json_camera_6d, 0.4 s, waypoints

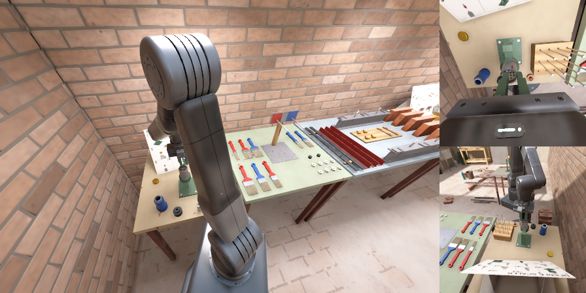R -180 82 737, 1 75 66, 97 -17 18, 18. Base. Camera 768, 0 -75 -66
{"arm": {"position": [-0.180, 0.082, 0.737], "rotation": [-0.247, -0.636, 0.731, 0.969, -0.169, 0.180], "gripper": 0.018}, "base": [0.000, 0.000, 0.000]}

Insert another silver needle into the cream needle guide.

{"arm": {"position": [-0.101, 0.073, 0.716], "rotation": [-0.250, -0.646, 0.721, 0.968, -0.170, 0.183], "gripper": 0.018}, "base": [0.000, 0.000, 0.001]}
